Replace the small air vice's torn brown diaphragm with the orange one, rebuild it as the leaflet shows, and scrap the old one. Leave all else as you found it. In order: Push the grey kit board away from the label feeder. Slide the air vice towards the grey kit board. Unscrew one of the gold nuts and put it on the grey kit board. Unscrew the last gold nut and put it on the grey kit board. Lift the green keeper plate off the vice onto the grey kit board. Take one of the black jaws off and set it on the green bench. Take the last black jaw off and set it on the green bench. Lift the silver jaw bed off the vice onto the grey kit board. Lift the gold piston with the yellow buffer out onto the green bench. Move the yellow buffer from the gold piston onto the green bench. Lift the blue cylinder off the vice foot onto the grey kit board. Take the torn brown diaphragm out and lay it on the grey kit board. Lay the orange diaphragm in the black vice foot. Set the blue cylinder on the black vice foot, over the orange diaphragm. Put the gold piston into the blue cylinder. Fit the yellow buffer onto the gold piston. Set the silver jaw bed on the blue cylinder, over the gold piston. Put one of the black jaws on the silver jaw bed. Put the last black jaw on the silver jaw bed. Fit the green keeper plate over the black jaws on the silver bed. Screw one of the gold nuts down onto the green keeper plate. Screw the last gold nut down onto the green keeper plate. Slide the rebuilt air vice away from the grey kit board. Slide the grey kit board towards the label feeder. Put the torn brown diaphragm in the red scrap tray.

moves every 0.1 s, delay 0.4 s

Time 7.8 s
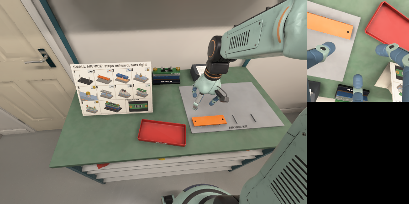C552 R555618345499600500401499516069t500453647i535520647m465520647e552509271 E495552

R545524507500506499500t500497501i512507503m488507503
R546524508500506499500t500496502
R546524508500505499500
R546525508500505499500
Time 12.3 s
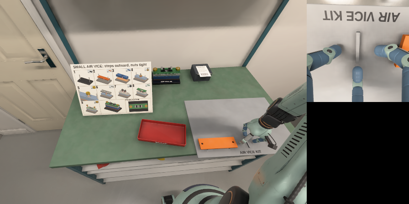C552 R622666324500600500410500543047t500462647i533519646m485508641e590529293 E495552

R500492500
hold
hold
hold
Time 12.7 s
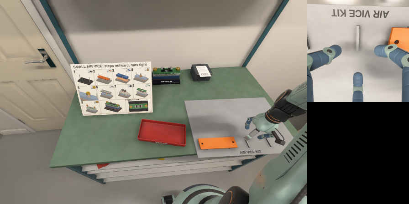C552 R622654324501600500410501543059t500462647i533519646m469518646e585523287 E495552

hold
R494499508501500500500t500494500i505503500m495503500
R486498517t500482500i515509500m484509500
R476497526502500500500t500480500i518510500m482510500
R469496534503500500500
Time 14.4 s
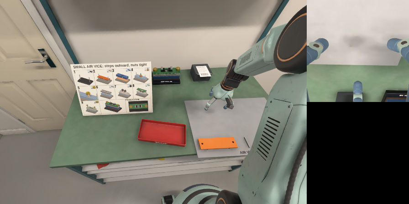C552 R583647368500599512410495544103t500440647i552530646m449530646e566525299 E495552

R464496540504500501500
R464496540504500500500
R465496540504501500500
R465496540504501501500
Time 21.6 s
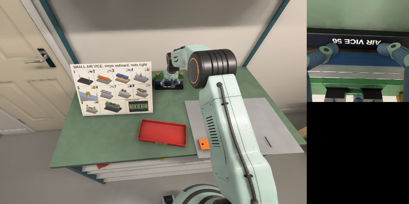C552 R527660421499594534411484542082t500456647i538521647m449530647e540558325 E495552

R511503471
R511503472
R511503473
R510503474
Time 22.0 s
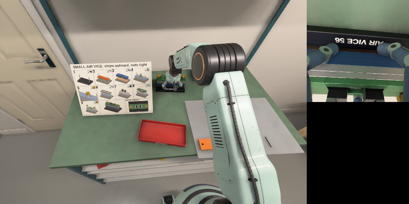C552 R530661415499594534411484542082t500456647i538521647m448530647e541553322 E495552

R510503474
R510503473
R510502472t500490500i509505500m537470490
R506501481t500486500i512507500m535471492
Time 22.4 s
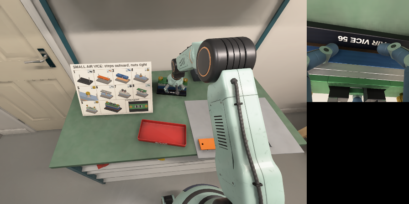C552 R532661409499594534411484542081t500456647i538521647m449527647e543548320 E495552

R501501493
R497501501
R496499504m535475492
R498489502m532477492
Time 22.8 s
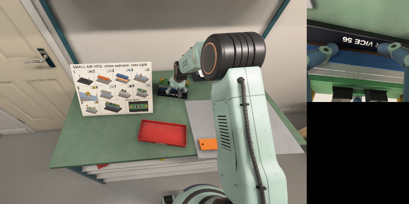C552 R535661403499594533411484542086t500454647i539522647m446529647e544544317 E495552

R500476500t500504500m531483492
R501460498t500505500m529486492
R501450497t500507500m528490493
R499458498501499500500m518496496
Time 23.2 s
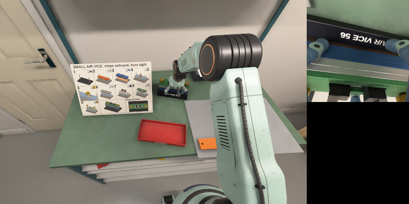C552 R533660406499595533412484544097t500439647i549528647m451520647e543546319 E495552

R497475502498502500500t500507500i497498500m487514504
R494489504495506501500t500503500m478518506
R491496504493510503500m480515504
R489500504492513503500m488508501
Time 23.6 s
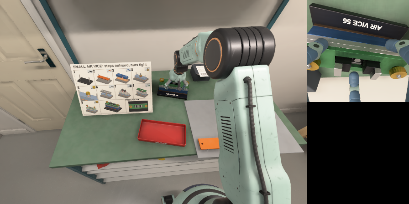C552 R533646406499595533412483545078t500442647i549528647m475507642e544539314 E495552

R488501505491515502500i499500500
R488503505490515502500
R488504505490515502500m499501500
R488504505491515502500
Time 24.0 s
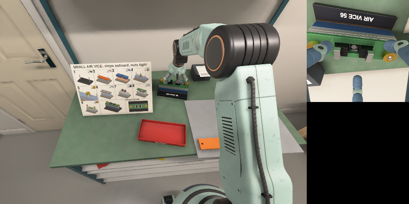C552 R531639407499596526417484554086t500447647i547527647m460523647e543539314 E495552

R489504505491514501500
R491503504493511500500
R494503502495507500500
R497502500
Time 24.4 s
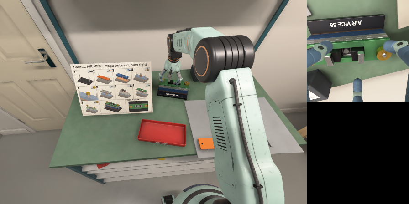C552 R526640408500599512432491573090t500447646i546527647m455526647e540548320 E495552

R499501500499501500500
hold
hold
hold
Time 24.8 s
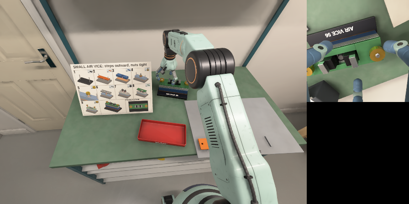C552 R522641410500600501446499584090t500447646i546527647m454526647e537559326 E495552

hold
hold
R501500499
hold
hold
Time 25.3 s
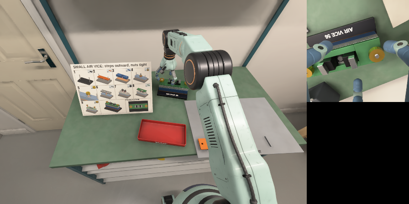C552 R521641410500600500446500584090t500447646i546527647m454526647e537560326 E495552

hold
R495505505
R492510509
R492515509
R494517506
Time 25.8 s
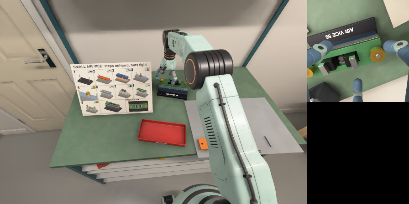C552 R522641409500600500446500584090t500447646i546527647m454526647e537560326 E495552

R497522503
R500525501
R501527500
R500527500t500505500i496497500m504498500
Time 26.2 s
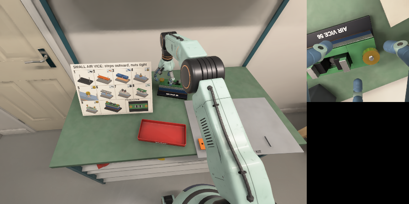C552 R519646412500600500446500584090t500447646i546527647m454526647e536566329 E495552

R500523500
R500518500t500505500i496498500m504498500
R500510500t500505500i496498500m504498500
Ri496498500m504498500
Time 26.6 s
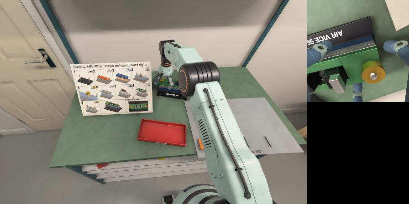C552 R518657413500600500446500584090t500447647i546527647m454526647e535572331 E495552

Rt500501500i499499500m501499500
Rt500510498i487492497m513492497
Rt500521495i474485492m526485492
Rt500525493i470483489m530483489
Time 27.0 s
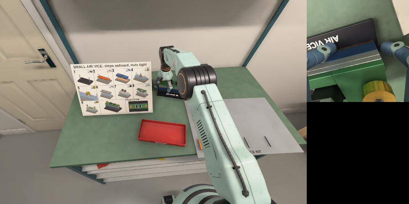C552 R518663413500600500446500584078t500454647i541524647m459524647e535576332 E495552

R501500500t500497501i505503501m495503501
R506499499m494504501
R511500499500499500500t500495501i507504501m494504501
R513501498500498500500i505502501
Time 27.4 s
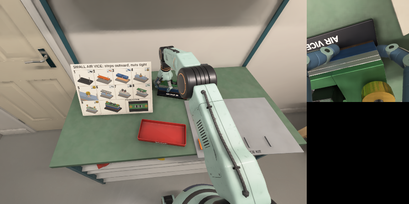C552 R518663413500600500446500584062t500459646i533519645m467519646e535576332 E495552

R513500497500498500500m499500500
R513500497500498500500t500507499i489491499m509494499
R514501497t500521495i469479492m526485492
R516501497499498500500t500534488i450465479m540477480
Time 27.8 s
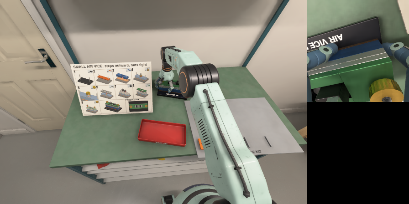C552 R521663413500600500446500584077t500455647i542526647m461523647e536575331 E495552

R519501497t500538484i444461473m542475474
R523500497500497499500t500531488i449462479m536477480
R526500497t500524491i455465485m530479485
R528500498499497499500t500519494i460467489m525481489
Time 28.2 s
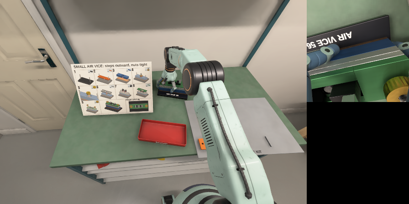C552 R525663412499600501444499583077t500460646i549535646m467520646e539571331 E495552

R529499498499496499500t500515496i463469492m520482492
R529499498t500512497i465471494m517483494
R529500498499497499500t500510497i467472495m515484494
R529500497499497500500t500508498i469473497m513485496
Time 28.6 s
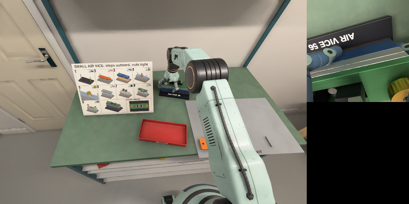C552 R529663411499600501443499582076t500464645i550538645m469524645e542569330 E495552

R529500497t500507498i470474497m510486496
R528500497498498500500t500505499i471475498m509486497
R526500497498498500500t500504499i477483500m507489498
R518499499t500501500i492493502m502496500
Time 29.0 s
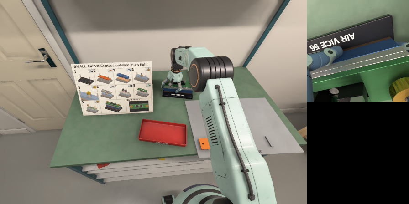C552 R534663410500600502440499580078t500464645i552539645m470526646e544567330 E495552

R508499501t500499500i500499500m499499500
R499499502t500497500i501500501m497500500
R494499503499500501500t500495500i502501501m495501500
R489499504499500501500t500483500i505499501m486504500
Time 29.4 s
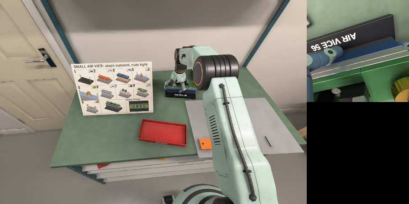C552 R539663409500600502438499579080t500465645i554540645m470528646e546565330 E495552

R487498503t500481501i504498502m487500501
R492489502t500487500i502495501m490498500
R497476500t500497500i497494501m496497500
R499464500t500502500i493493500m498498500
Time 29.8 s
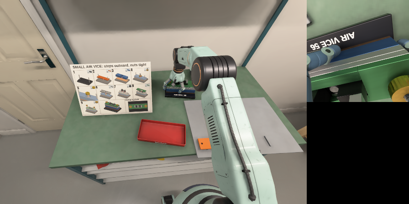C552 R536663410501600501438499578089t500459646i558541645m466529646e544566330 E495552

R500458500i492494500
R500464500i491494500
R500475500i492495500
R500488500t500501500i493496500
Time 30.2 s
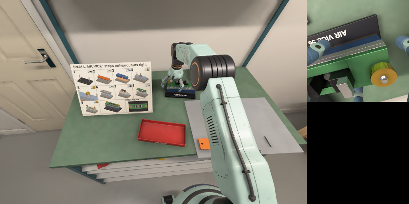C552 R533655410500600500438500578103t500444646i560536646m454528646e543565329 E495552

hold
R500500500
hold
R499499500500501500500t500503500i495497500m505497500
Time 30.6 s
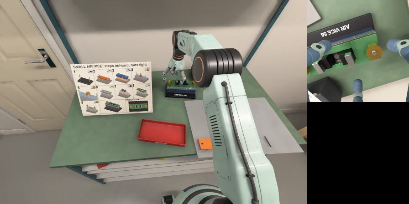C552 R533641411500600501438500578094t500446646i549529646m454527647e543559327 E495552

R499495500500509500500t500509500i489494500m510494500
R498491501500520500500t500510500i489494500m510494500
R497491501500534500500t500512500i490494500m510494500
R496494501500546500500t500511500i490494500m510494500
R495497501500553499500t500511500i490494500m510494500
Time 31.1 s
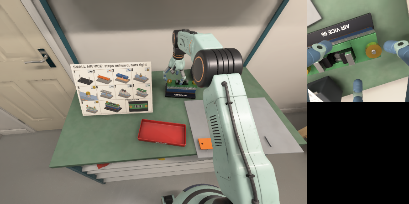C552 R533641410500600500438500579090t500447646i546527646m454527647e543558327 E495552

R495498501500555499500t500511500i491494500m509495500
R495500501500555500500t500509498i489493497m512493496
R495501501500556500500t500503500i497498500m504498500
R495501501500556499500t500509498i488494496m512493496
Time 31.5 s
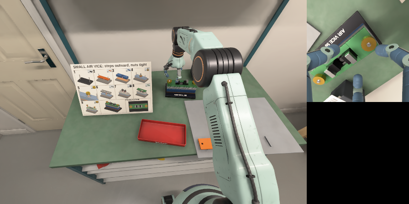C552 R532638411500600500483500598061t500461646i533519646m467519647e542558326 E495552

R495501501500555499500t500521491i475486486m524486486
R495502501501555500500t500504500i495497499m504497499
R495502501501556500500t500491504i511506505m489507505
R495502501500554499500i517510508
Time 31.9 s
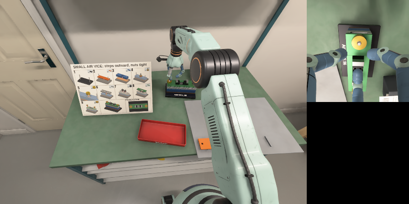C552 R529637411500600500563500578036t500472645i522512645m478512645e541559327 E495552

R495503501500551499500t500493502
R496503501500541500500m496502501
R498502500500528500500
R499501500500515500500
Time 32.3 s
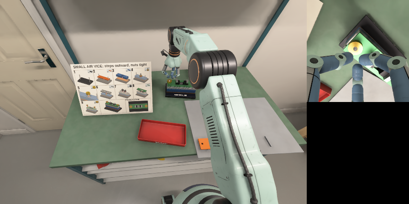C552 R527638412500600500600500505018t500479644i513507643m487507643e540560327 E495552

hold
hold
hold
R501508500
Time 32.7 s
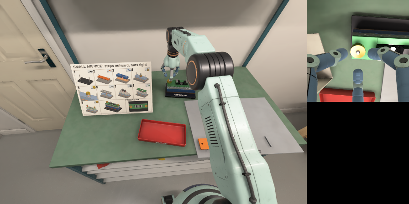C552 R526639412500600500584500445038t500472647i523513646m477514646e539562328 E495552

R501517500
R500520500
R500518500t500505500i496498500m504498500
R500511500
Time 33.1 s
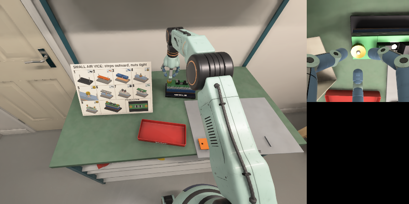C552 R525639412500600500582500442039t500472646i524514646m477513646e539562328 E495552

R500504500t500505500i496498500m504498500
Rt500505500i496498500m504498500
R500500500t500505500i496498500m504498500
Rt500499500i496497500m500499500
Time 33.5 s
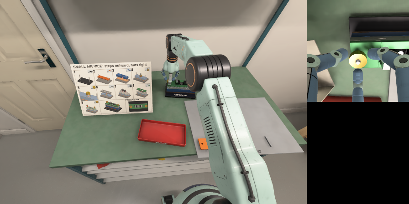C552 R526648412500600500582500442035t500475647i522513647m478513646e539565329 E495552

Rt500507497i492495496m508495496
Rt500514493i483490490m517490490
Rt500515493m518490490
hold
Rt500513494m517491491
hold
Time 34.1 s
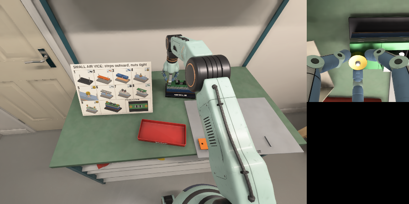C552 R526648412500600500582500442027t500479647i518510647m481511647e539565329 E495552

R500500500500497500500
R500500500500493500500
R500499500500490500500
R500500500500489500500
R500500499500488500500
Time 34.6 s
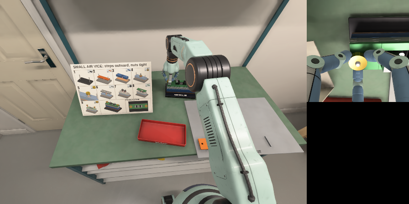C552 R526648412500600500582500443024t500480646i517510646m482511646e539565329 E495552

R500499499500488500500
R500499500500489500500t500514494i486488491m519492491
R500499500500489500500t500516493i484486490m522492489
R500499499500488500500t500517492i483484488m524492487
